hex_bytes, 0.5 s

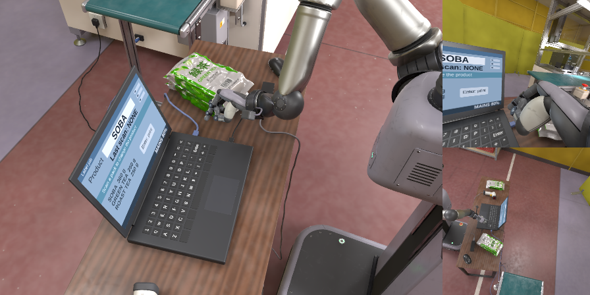R -32 713 649, -67 72 -16, -46 -24 85, 0, tips 18 37 67, 14 41 105, 5 37 63, -8 33 55. Camera 858, 0 79 62, 100 0 0

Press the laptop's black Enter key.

7097CCADE6F267D77FFFF800800800800800800800800800800800800
